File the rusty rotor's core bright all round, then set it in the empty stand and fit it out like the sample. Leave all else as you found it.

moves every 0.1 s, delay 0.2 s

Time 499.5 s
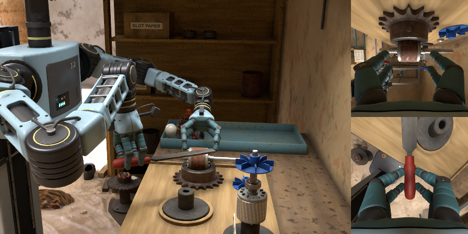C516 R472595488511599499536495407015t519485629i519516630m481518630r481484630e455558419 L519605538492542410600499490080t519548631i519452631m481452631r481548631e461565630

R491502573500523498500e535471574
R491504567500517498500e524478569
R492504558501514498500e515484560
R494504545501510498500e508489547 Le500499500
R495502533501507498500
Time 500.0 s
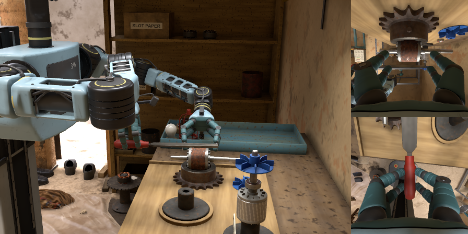C516 R468596519512599492499492400015t519485629i519516630m481518630r481484630e470545450 L519605538492542410600499490080t519548631i519452631m481452631r481548631e461565630

R497501519t500532479m500452458 L498500499
R498499509
hold
hold
R499499499501500499500
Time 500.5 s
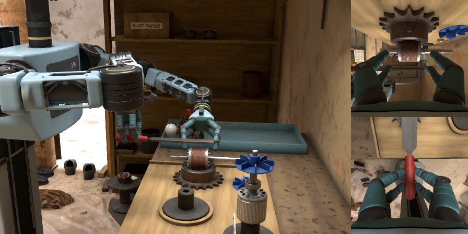C516 R467597530512599491491492401015t518485629i519516630m481518630r481484630e470543459 L519605538492542410600499490080t519548631i519452631m481452631r481548631e461565630

hold
hold
hold
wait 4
R498506503489500500500e500494522 L499499501
R498513507480500500500e497484545 L499499502
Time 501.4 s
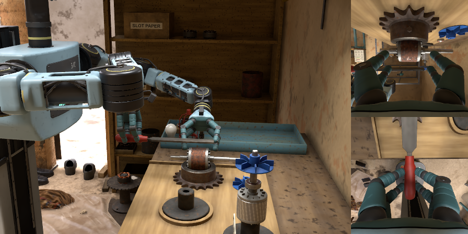C516 R467597530513599492490493401015t518485629i519516630m481518630r481484630e470544459 L519605538492542410600499490080t519548631i519452631m481452631r481548631e461565630

R498516507479501502500e496486546
R499514505487501504500
R500508500495502506500 L498500497
R503504496501501507500 L498501493501500499500
R513501492508501505500 L498499492504500499500
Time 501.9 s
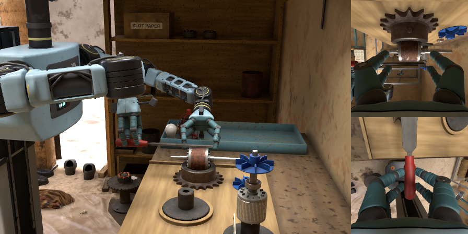C516 R466602532509595471490471405015t518485629i519516630m481518630r481484630e469541472 L519605539492542410600499490080t519548631i519452631m481452631r481548631e461565630

R527500490516500502500t500532481 L499496495507500499500
R537500486522500500500 L499494496509500499500
R541500483526500499500 L499494496510500499500
R541501482528500499500 L499494496511500499500
R535502483528500498500 L499494496511500499500
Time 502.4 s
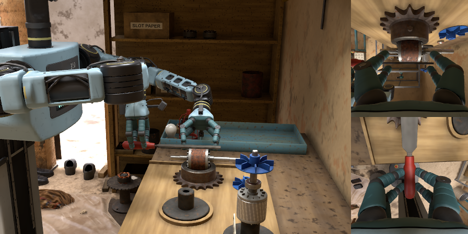C516 R475603529507599488491488401015t518485629i519516630m481518630r481483630e470543456 L518604537492549413600499490080t519548631i519452631m481452631r481548631e463563630

R506501491518500497500 L499494496511500499500
R471500500505501498500 L498495496511500499500
R446500508495501502500 L498494496510500498500
R442500510493500505500 L498494496510500498500
R470500503501499505500 L498494496510500499500
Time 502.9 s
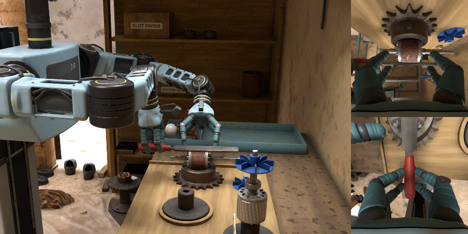C516 R480603526512598514491515402015t518485629i519516630m481518630r481483630e468546443 L518602535493563422600499490080t519548631i519452631m481452631r481548631e465559629

R504501494512498503500e491519473 L499494495511499499500
R530502487521498501500e483528454 L499495493511499499500
R539504484525499500500 L499496492511500499500
R541506484528499499500 L498496494511500499500
R535505486528499498500 L499495496510500499500
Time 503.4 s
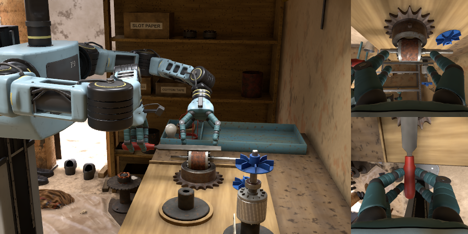C516 R475603525510596524492525404015t518485629i519516630m481518630r481483630e464552433 L518600534495574433600499491080t519548631i519452631m481452631r481548631e469555626

R506503492517501496500 L498495496510500498500
R471499500503503495500m500452457r500548459 L498496495510500498500
R445495507492504496500 L498496495511500499500
R438493509488502498500 L498496496510500499500
R456493506490501499500 L498497497507500499500
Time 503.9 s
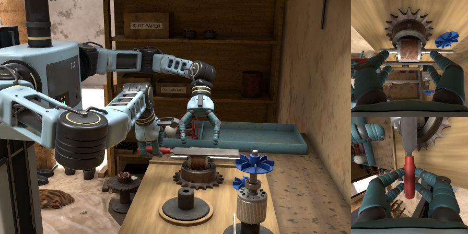C516 R480604522517587547492549413015t518485629i519516630m481517630r481483630e457558422 L518599532496584445600498490080t519548631i519452631m481452631r481548631e473553622

R477496503
hold
hold
R498499499 L499499499
R498499500500499501500 L499499499501500500500
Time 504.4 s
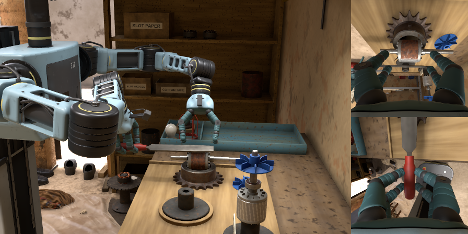C516 R466602524519591537492539408015t518485629i519516630m481517630r481483630e461556428 L518598531497588452600498490080t519548631i519452631m481452631r481548631e475551620

R499503501502498504500 L498498497504500499500
R502506503505496507500 L498498496507500499500
R513508498512496506500 L498497494509500499500
R526506492520497502500 L499497493510500499500
R536506487525498499500 L498497493511500499500
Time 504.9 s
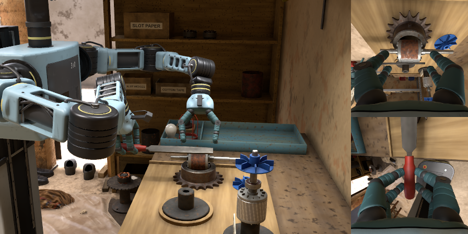C516 R466604525513590541492542409015t518485629i519516630m481517630r481483630e459559425 L517598531497590456600498490080t519548631i519452631m481452631r481548631e477550617

R541507486526499498500 L499497493511500498500
R542509488528498498500 L498498494511500498500
R536509490527499498500t500531482r500548458 L499498495511500498500
R507506495517500498500e478510486 L498498495511500499500
R473502502504502499500 L499497495510500499500
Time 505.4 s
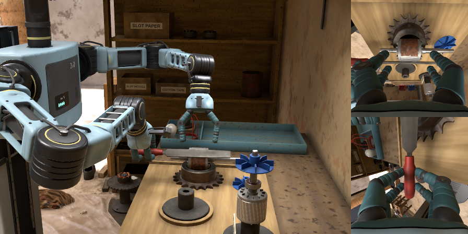C516 R482606521513570570495571430015t518485629i519516630m481517630r481483631e444568411 L517597528499596471599498490080t519548631i519452631m481452631r481548631e481547610

R446498509495500501500 L498498495510500499500
R441497511493497503500 L498498496510500499500
R468500506500496503500 L497498495511500498500
R502503500510496501500 L499499494511500498500
R528506495518496500500 L499499493511500498500
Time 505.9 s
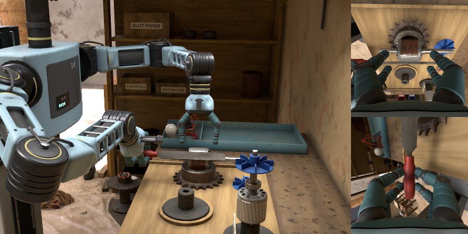C516 R470606521516566573495575434015t518485629i519516630m481517630r481483630e439569408 L517596526500599487599499490080t519548631i519452631m481452631r481548631e485544602

R539507492522497499500 L499499493510499499500
R542509492525498498500 L498499494510499499500
R537509494525499497500 L499500495510500499500
R509505499516500497500 L498500496510500499500
R476501504504501499500 L499501495510500499500
